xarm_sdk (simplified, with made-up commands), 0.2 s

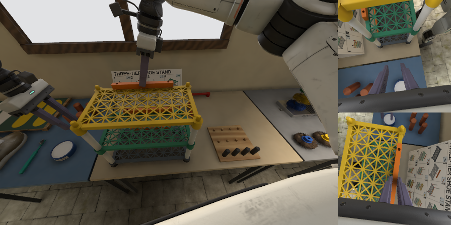R 547 -21 347, 5 26 -97, 98 -19 0, 15. L 529 303 219, -5 -26 -96, -98 20 0, 38. Base. Head -15 47. Camera 147 -20 585, 66 -18 -73, -26 -97 0
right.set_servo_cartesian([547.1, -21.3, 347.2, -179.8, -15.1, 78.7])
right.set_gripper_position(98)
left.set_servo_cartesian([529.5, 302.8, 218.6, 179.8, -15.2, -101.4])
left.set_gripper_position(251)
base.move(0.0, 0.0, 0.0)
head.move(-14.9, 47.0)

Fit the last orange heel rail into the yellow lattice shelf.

right.set_servo_cartesian([546.9, -21.8, 344.6, -179.8, -15.0, 78.7])
right.set_gripper_position(251)
left.set_servo_cartesian([529.3, 302.8, 218.7, 179.8, -15.2, -101.4])
